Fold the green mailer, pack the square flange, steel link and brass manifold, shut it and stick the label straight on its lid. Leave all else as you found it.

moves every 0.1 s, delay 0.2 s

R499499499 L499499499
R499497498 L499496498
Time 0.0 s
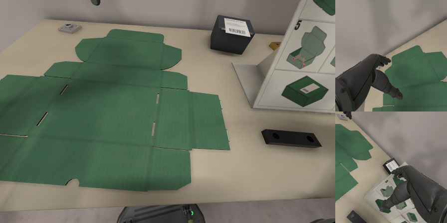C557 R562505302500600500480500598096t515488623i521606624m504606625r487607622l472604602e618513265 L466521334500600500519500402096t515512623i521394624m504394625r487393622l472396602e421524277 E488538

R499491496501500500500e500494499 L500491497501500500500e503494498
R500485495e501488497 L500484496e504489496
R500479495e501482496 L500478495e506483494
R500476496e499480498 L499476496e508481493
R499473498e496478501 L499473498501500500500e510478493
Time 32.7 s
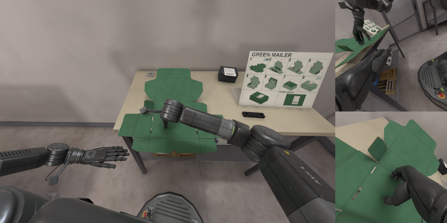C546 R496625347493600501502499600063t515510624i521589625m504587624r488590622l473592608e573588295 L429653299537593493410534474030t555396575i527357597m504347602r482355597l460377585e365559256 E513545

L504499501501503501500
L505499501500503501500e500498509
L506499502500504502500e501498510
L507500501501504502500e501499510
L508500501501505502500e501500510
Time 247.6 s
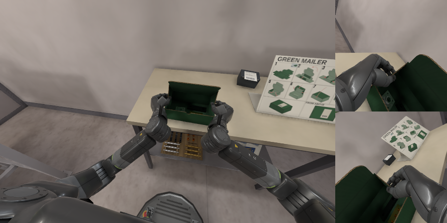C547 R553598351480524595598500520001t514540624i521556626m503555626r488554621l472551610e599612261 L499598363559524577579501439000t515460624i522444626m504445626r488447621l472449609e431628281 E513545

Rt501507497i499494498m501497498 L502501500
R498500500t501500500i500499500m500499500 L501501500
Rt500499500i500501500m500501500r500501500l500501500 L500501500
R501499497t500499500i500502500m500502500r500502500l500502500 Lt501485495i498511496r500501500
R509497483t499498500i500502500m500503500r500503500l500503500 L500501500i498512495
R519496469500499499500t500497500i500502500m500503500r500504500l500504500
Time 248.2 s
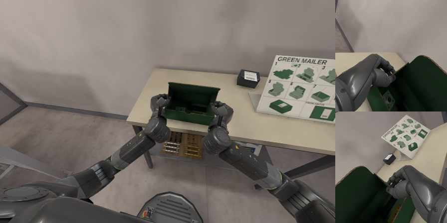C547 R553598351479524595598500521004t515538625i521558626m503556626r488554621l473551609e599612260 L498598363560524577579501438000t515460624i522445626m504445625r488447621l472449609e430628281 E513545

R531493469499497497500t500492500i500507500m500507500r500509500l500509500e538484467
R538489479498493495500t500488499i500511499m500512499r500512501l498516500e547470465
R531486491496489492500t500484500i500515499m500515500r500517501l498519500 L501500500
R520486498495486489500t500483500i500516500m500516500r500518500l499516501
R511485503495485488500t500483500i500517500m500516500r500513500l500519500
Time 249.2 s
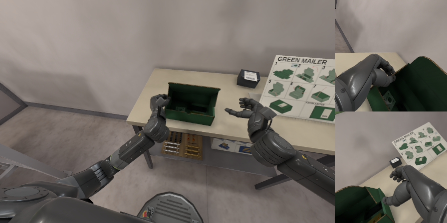C547 R570589340459540582584482551067t515506625i521588626m503588626r488588622l472588609e627589239 L498598363560524576578501438000t514461624i520445625m504446625r488448621l472449609e430628281 E513545

R502486507495485488500l500501500
R502486507495485488500
R501486507495485488500e507474500
R501485507495485488500
R501485507495485488500
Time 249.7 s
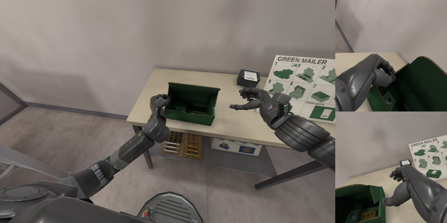C547 R571583343449557565562472573069t515505624i521589626m503589626r488589622l473590609e632576237 L498598363560524576578501438000t514461624i520445625m504446625r488448621l472449609e429628281 E513545

R501485507495485488500
R500485507495485488500
R499486508495485488500
R496485509495486488500
R494485510494487487500
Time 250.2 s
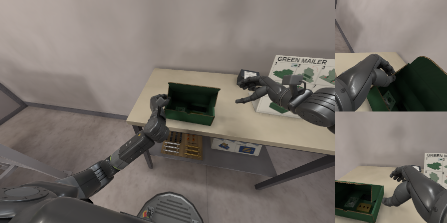C547 R572576346448573545533469589069t515505624i521589626m503589626r488589622l473590609e634565240 L498598363560524576578501438000t514461624i520445625m504446625r488448621l472449609e429628281 E513545

R489485511493487486500
R483485513492489486500
R470486517492496485500
R457488521492503485500
R449489523492508485500e459469559
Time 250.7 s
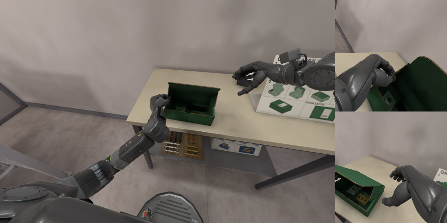C547 R568569351459588524505476597069t515505624i521589626m503589626r488589622l473590609e629558254 L498598363560524576579501438000t514461624i520445625m504446625r488448621l472449609e429628281 E513545

R447490524492510486500
R447491523492511486500
R447493521492511486500
R450498514493510487500
R454507504494509489500
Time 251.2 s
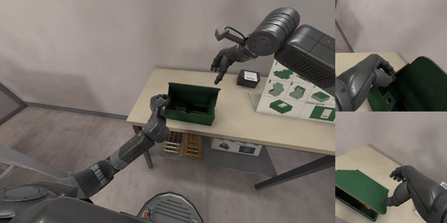C547 R545565362485598512512489599069t515505624i521589626m503589626r488589622l473590609e607544283 L498598363560524576578500438000t514461624i520446625m504446625r488448621l472449609e430628281 E513545

R468521487497505493500e473497513
R484533474499502498500e500508503
R497540477495500501500 L501500499500501500500
R500544488492500502500
R501542498499500500500t500497500 Lt504483494i500510496r500501500l497500500
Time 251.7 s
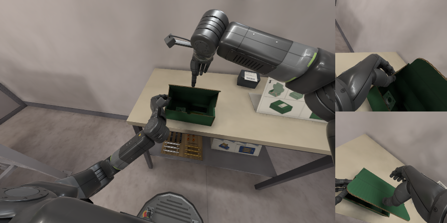C547 R526572361501600505522495597068t515506624i521589626m503589626r488589622l473590609e588539294 L499599363560524576578500438000t514461625i520446625m504446625r488448621l472449609e430628280 E513545

R501536502508499498500
R501522501508499498500t500497500
Rt500499500
hold
R501502499501500500500t500504501i499499500m501499500r500496500l500497500
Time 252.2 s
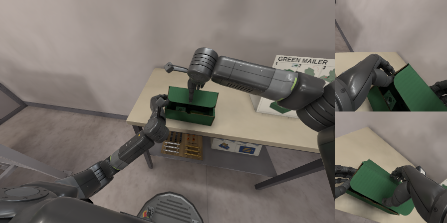C547 R526589359502600506522494597072t515503624i521589626m503589626r488589622l473590609e590548294 L498599363561524576578500437000t513461625i521446625m504446625r488449621l473449609e429628280 E513545

Rt500509500i499497500m501498499r500495500l500496500 Lt505483494r500501500l497500500
R501502499
Ri500496500m500498500l499501499
Ri500497500r500499500
Rt501505500 L501499498
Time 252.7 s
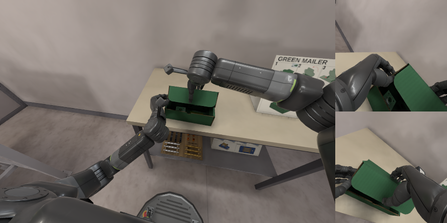C547 R526589359502600507522492597069t515505624i521589625m504589625r488586622l474583611e590548294 L498598363561524576578500437000t514461625i521446625m504446625r488449621l472449609e430628280 E513545

Rt501503500i500498500m500499500l499504498
Rt501502500i500499500l499504498
Rt501501500
L501498498
Ri501500500r500500499
Rt500501501m499500500
Lt502491497i500505498m500503498l499500500
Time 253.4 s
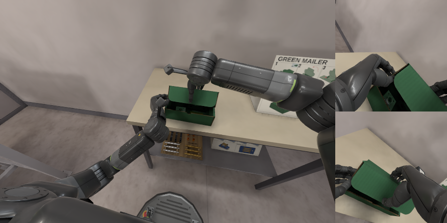C547 R526589359502600508522492597071t515504624i521589625m504589625r488586622l474583611e590548294 L498598363561524576578500437000t514461625i521446625m504446625r488450621l472449609e430628280 E513545

R501501499r500499501 L500498498t501500500i500501500m500501500l501500500
Rt501501500i499500500m501500500 L499498498t500501500i500499500m500499500r500499500l500499500
R502501499499500501500t501505500i499497500m501499500 L498498498t500501500i500499500m500498500r500498500l500498500
Rt501508500i499496500m500498500 L491500492t500501500i500498500m500498500r500497500l499497500
R502500500t501507500 L479503481t500502500i500497500m500497500r500496500l499497500e475500484
R501500500500501500500t500505500i500498500m500499500 L465503480t500507499i500492500m500492500r500489500l500490500e461496480
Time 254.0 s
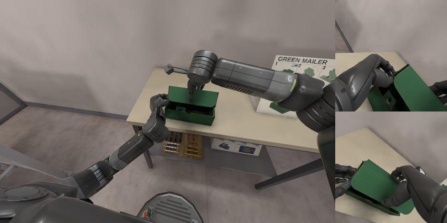C547 R526589359502600507522493597071t515503624i521589625m504590625r488586622l474583611e590548295 L498598363561524575578500437005t514464625i521444625m504445625r488448621l472447609e429628280 E513545

R501500500t499503500i500499500 L452501491500500501500t500506498i500492500m500491500r500491500l500487500e450489483
R501503499502501499500t499502500 L456498503500504504500t500505499r500491500l500491500e448480492
R501508499505500499500i500500501 L469496509499509509500l500494500e450472501
R501513498508500498500 L483495510499513513500e456467508
R502515498509500498500t500502500 L491495510499514515500t500499500e462466512
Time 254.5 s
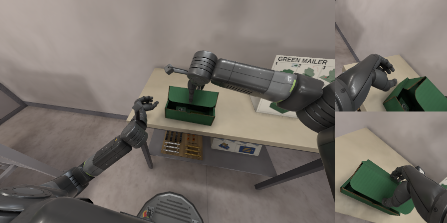C547 R527590360503600509523491597071t515503624i521589625m504589625r488586622l473583611e590548295 L479599358563527573575503434023t515473624i521435625m504435625r488436621l472434609e410624273 E513545

R502515498509500498500e504506499 L495496510499514515500e468466513
R502515498510500498500t501504501 L497496510499514515500e472465513
R501515498509500498500t500505501 L497496509499514515500e475465512
R501515498509500498500 L498496508500514515500e478465511
R502515498507499499500t500510501i500498500m500499500 L498496509500514515500
